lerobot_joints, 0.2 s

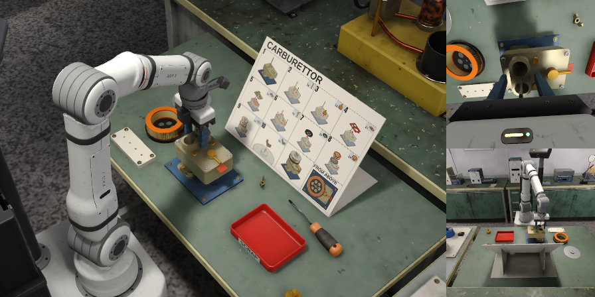R joints -20 2 121 0 57 18, 415 131 126, -1 -1 -100, 4 -100 0, 56. Torso joints 352. Base. Camera -184 -829 1292, 40 55 -73, 81 -58 0
{"j1.pos": -20.4, "j2.pos": 1.9, "j3.pos": 121.4, "j4.pos": -0.1, "j5.pos": 57.4, "j6.pos": 17.9, "grip.pos": 51, "t1.pos": 351.8, "forward.pos": 0.0, "left.pos": 0.0, "turn_left.pos": 0.0}

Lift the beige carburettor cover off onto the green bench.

{"j1.pos": -20.4, "j2.pos": 1.9, "j3.pos": 121.4, "j4.pos": -0.1, "j5.pos": 57.4, "j6.pos": 17.5, "grip.pos": 14, "t1.pos": 351.8, "forward.pos": 0.1, "left.pos": 0.0, "turn_left.pos": 0.0}
